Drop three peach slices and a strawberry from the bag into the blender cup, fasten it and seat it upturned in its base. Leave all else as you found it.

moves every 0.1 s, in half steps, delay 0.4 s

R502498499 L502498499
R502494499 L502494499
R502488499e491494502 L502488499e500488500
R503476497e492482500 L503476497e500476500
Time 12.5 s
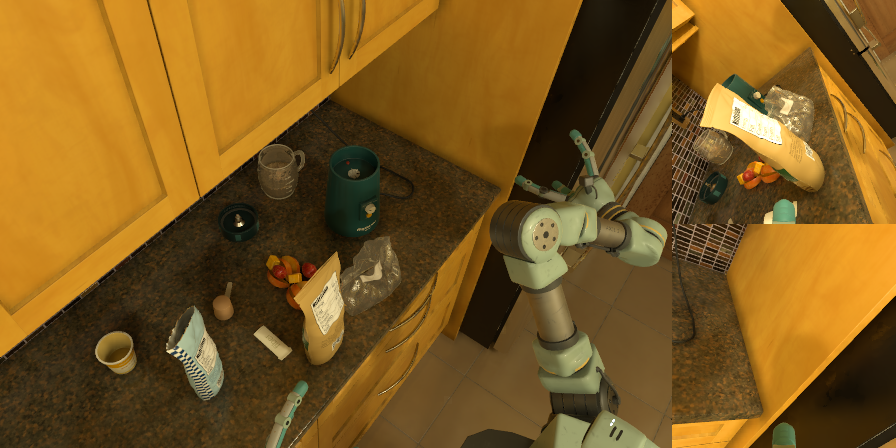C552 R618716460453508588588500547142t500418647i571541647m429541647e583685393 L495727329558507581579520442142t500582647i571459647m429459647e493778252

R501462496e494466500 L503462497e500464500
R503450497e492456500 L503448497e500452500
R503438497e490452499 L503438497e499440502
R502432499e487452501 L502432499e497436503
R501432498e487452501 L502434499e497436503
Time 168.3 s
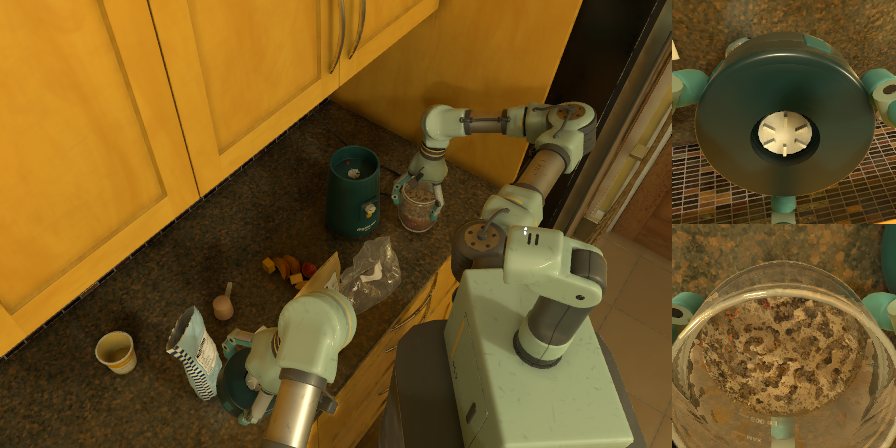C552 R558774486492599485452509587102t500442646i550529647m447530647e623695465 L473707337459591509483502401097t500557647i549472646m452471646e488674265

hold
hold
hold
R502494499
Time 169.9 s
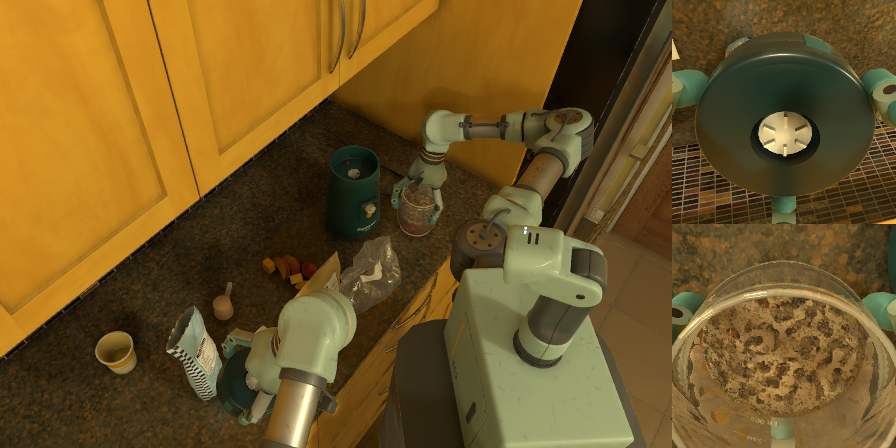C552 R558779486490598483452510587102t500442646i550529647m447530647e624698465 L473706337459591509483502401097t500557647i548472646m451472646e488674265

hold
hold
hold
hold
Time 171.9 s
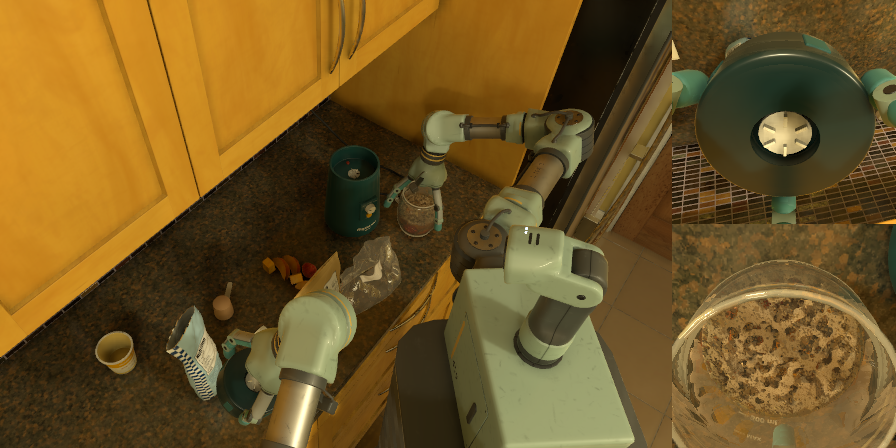C552 R558779486490598483452510587142t500418646i571541647m429541647e624699465 L473707337459591509483502401097t500557647i548472646m451472646e488674265

R502478499
R502458499
R502440499
R502428499e499458496
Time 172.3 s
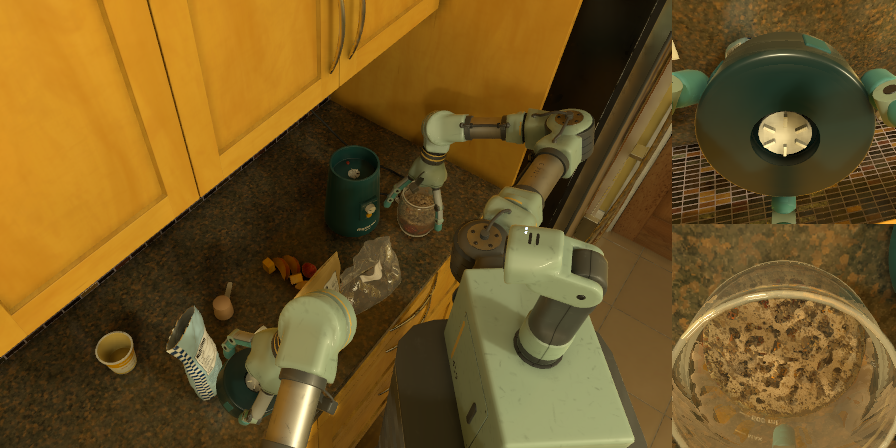C552 R558779486490598483452510587142t500418646i571541647m429541646e624699465 L473707337459591509483502401097t500557647i548472646m451472646e488674265

R503422505502504499500e502458494
R504420516504510499500
R507420537509522498500
R510422558511534497500
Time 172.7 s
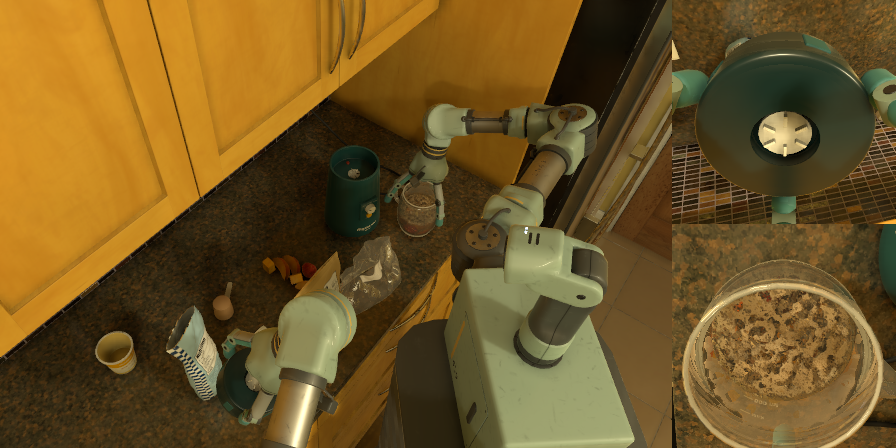C552 R558773486490598483452510587142t500418646i571541647m429541646e624695465 L473707337459591509483502401097t500557647i548472646m451472646e488674265

R512430567514540495500e488450497
R511442561513538497500
R508460541511526499500
hold
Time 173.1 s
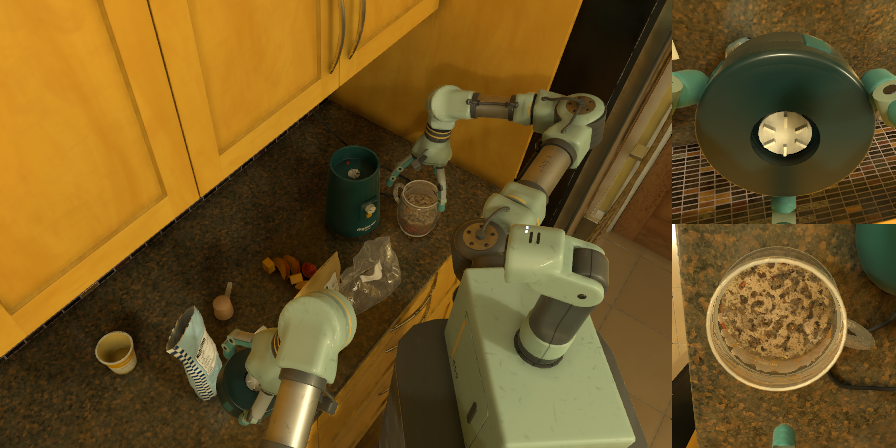C552 R558761490490599487458508590142t500418646i571541647m429541646e625688463 L473706337459591509483502401097t500557647i548472646m451472646e488674265

hold
hold
R502496501
hold
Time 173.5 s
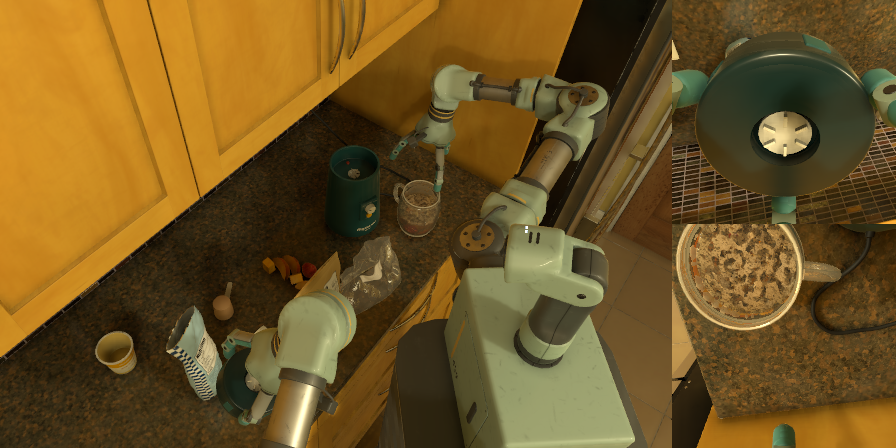C552 R560752499490599495476502597142t500418646i571541647m429541646e623681463 L473707337459591509483502401097t500557647i548472646m451472646e488674265

hold
hold
hold
hold
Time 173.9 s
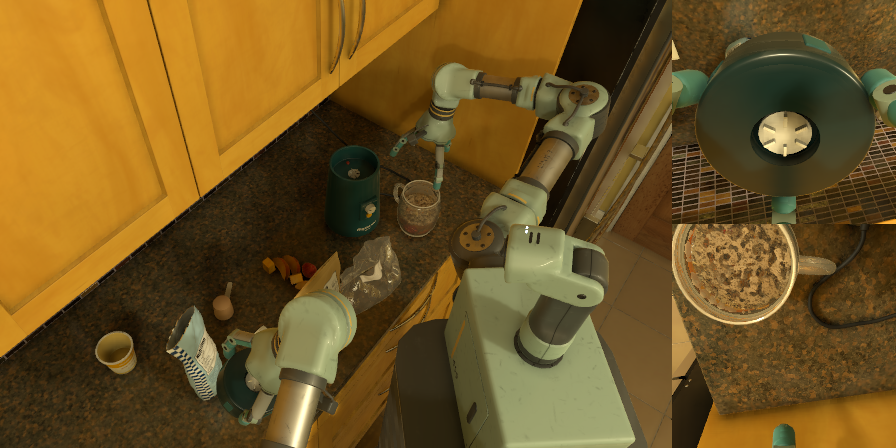C552 R560752500490599496477501597142t500418646i571541647m429541646e623680462 L473706337459591509483502401097t500557647i548472646m451472646e488674265

hold
hold
hold
hold
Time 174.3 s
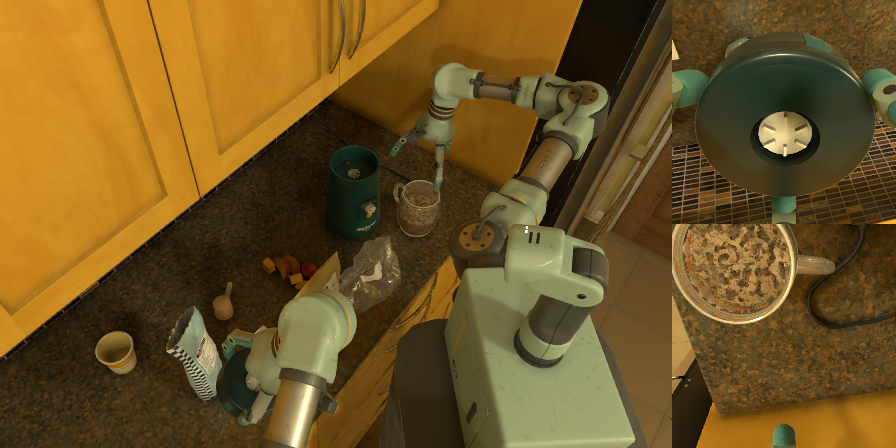C552 R560752500490599496477501597142t500418646i571541647m429541646e623680463 L473707337459591509483502401097t500557647i548472646m451472646e488674265

hold
hold
hold
hold
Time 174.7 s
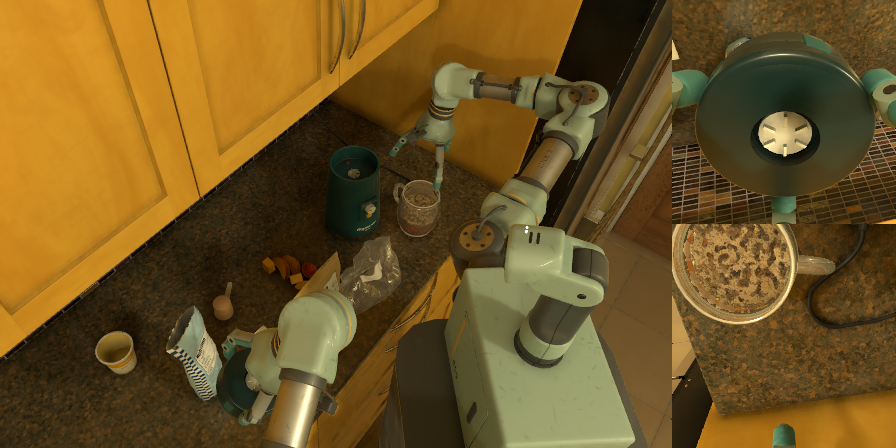C552 R560752500490599496477501597142t500418646i571541647m429541646e623680463 L473707337459591509483502401097t500557647i548472646m451472646e488674265

hold
hold
R501498496 B500500499
R499498498
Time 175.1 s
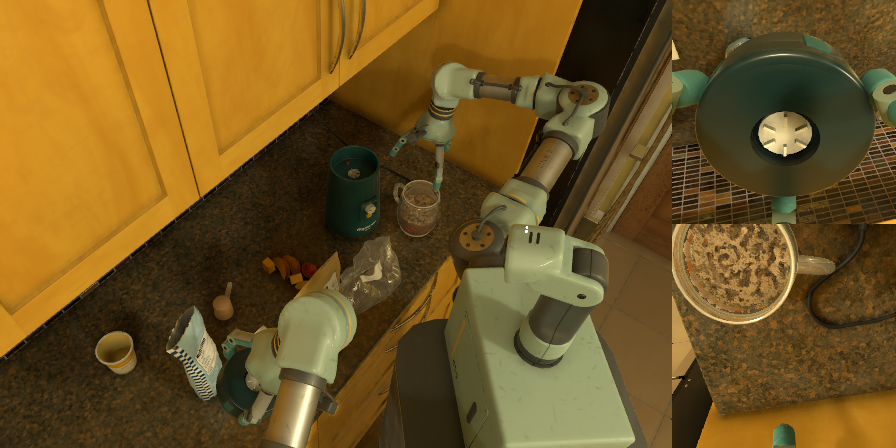C552 R560752500490599496477501597142t500418646i571541647m429541646e623680463 L473707337459591509483502401097t500557647i548472646m451472646e488674265

R495498497 B500500497
R493498496500498500500 B500500496
R491496496 B500500496
R489496495 B500500496
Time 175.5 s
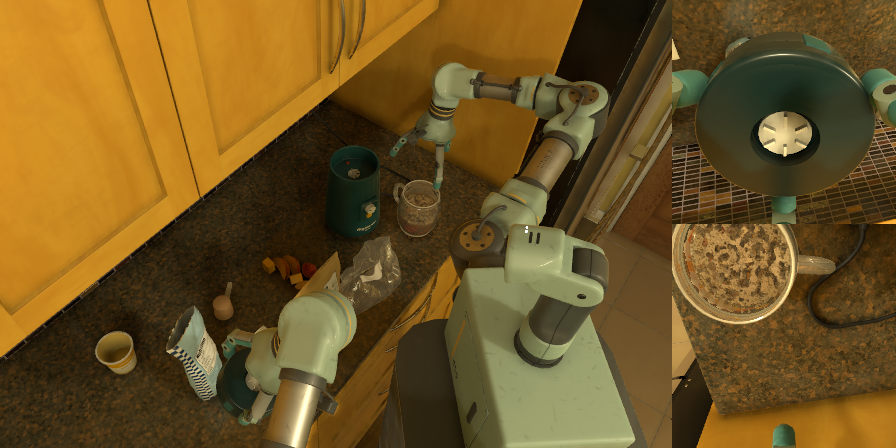C552 R560752500490599496477501597142t500418646i571541647m429541646e623680463 L473707337459591509483502401097t500557647i548472646m451472646e488674265

R485496494500496500500 B500499494
R483498494 B500499493
R481498495500496500500 B500500493
R479498494500496500500 B500500492
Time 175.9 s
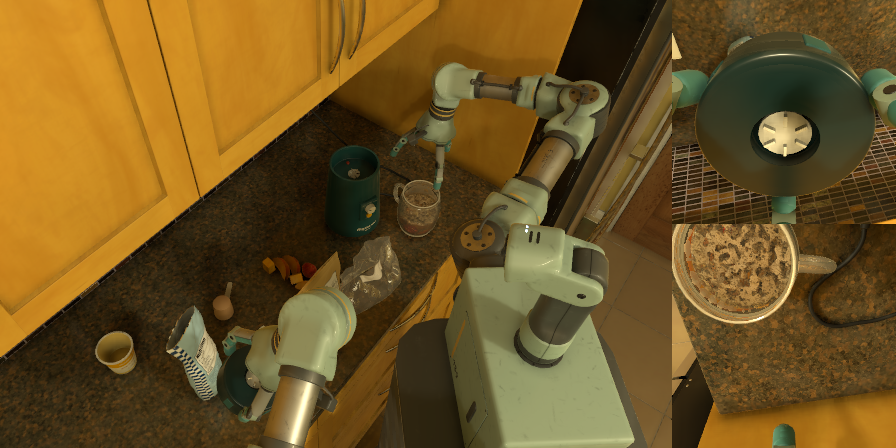C552 R560752500490599496477502597142t500418646i571541647m429541646e623680463 L473707338459591509482502402097t500557647i548472646m451472646e487674266

R477496492500496500500 B500499491
R475496492500494500500e481508516 B500499490
R473498493500494500500 B500500489
R469498492500494500500 B500500488
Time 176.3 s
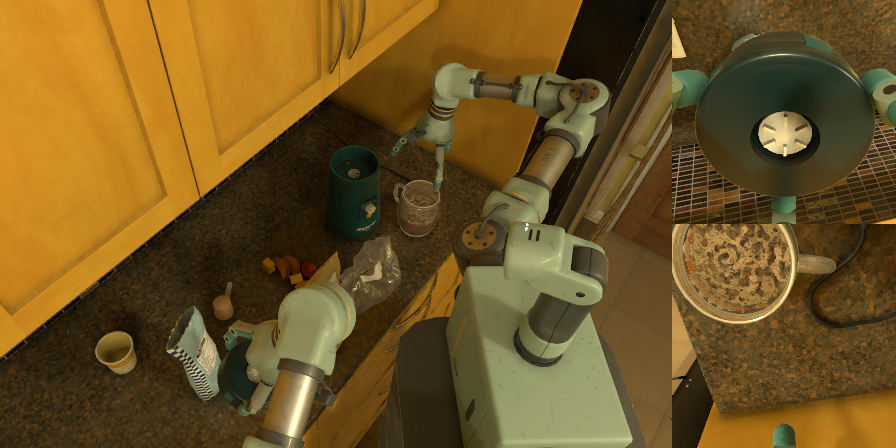C552 R560752500490599496477502597142t500418646i571541647m429541646e624680464 L473707340459591510480502402097t500557647i548472646m451472646e486674268

R468496490500494500500 B500499488
R466496489500494500500 B500499488
R463496490500492500500 B500499487
R459498489500492500500 B500499486
